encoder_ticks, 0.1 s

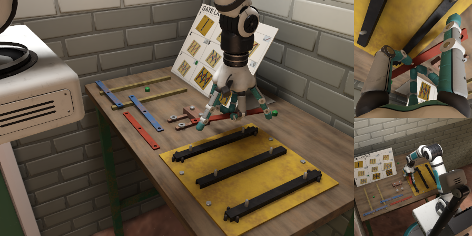R joints 1 45 105 0 29 -73, 575 -3 71, 1 0 -100, 31 95 0, 16, tips 0 -17 133, 97 -31 142, 8 14 132, -8 14 132, -95 -31 143. Torso joints 770. Base. Camera 40 -538 512, 48 71 -52, 83 -56 0
2054,2565,3245,2053,2377,1218,16,0,-17,133,97,-31,142,8,14,132,-8,14,132,-95,-31,143,770,0,0,2048

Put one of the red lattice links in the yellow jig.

2096,2542,3300,2051,2345,1286,2,0,-5,123,100,-32,140,6,3,125,-5,3,124,-93,-31,143,770,0,0,2048
